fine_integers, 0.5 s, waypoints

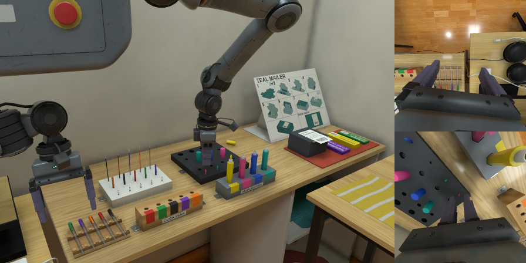R 222 -466 83, 0 0 -100, -94 35 0, 20. L -11 -12 170, -23 -6 -97, 4 100 -7, 94. Base. Camera -661 -22 624, 83 -38 -40, -41 -91 2
22207,-46587,8259,17879,-25813,-23,2024,-1105,-1208,17020,-718,-29035,926,9400,0,0,0

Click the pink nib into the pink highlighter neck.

22549,-46633,4351,17879,-25813,-23,2024,-1132,-1270,17010,-719,-29027,942,9400,-9,1,3
